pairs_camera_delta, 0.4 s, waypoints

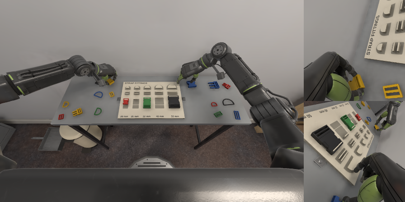R 186 -108 681, -2 39 92, -100 8 -6, 40, tips 15 9 124, 15 85 125, 6 44 74, -10 40 66, -21 39 59. L -235 -114 698, -15 41 90, -67 63 -40, 16, tips 15 -24 124, 16 -66 125, 7 -44 71, -10 -40 63, -21 -39 56. Base. Head 0 57. Camera 569, 0 -54 -84

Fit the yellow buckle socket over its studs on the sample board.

R: position x=+52 y=-23 z=+29 rotation rx=+2.5 ry=-0.6 rz=-1.2 grip=-1 thumb thumb_x=-1 thumb_y=+0 thumb_z=+0 index index_x=+0 index_y=+0 index_z=+0 middle middle_x=+0 middle_y=+0 middle_z=+0 ring ring_x=+0 ring_y=+1 ring_z=+0 little little_x=+0 little_y=+0 little_z=-1 | L: position x=+34 y=+14 z=-22 rotation rx=-0.3 ry=-15.9 rz=-24.0 grip=-14 thumb thumb_x=+1 thumb_y=-14 thumb_z=-4 index index_x=+1 index_y=+13 index_z=-4 middle middle_x=+0 middle_y=+0 middle_z=-5 ring ring_x=+0 ring_y=-1 ring_z=-5 little little_x=+0 little_y=+0 little_z=-3 | base forward=+0 left=+0 turn_left=+0.0
